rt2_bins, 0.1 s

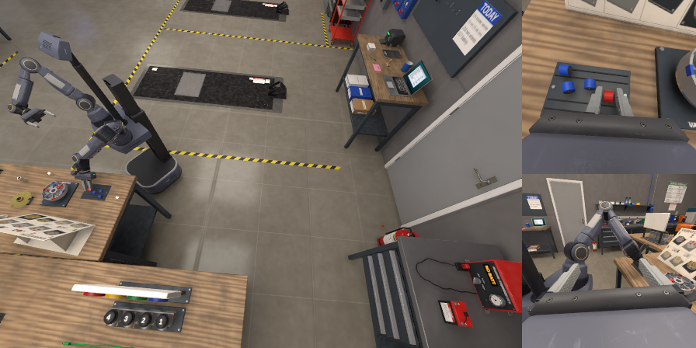R 343 -58 1185, -31 95 -7, 94 32 9, 110. L 469 392 933, 53 41 -74, 61 -79 -1, 24. Base. Camera 207 1654 2279, -41 -27 -87, -63 77 6

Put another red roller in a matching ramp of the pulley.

0 128 128 128 128 128 128 0 128 128 128 128 128 128 227 128 128 128
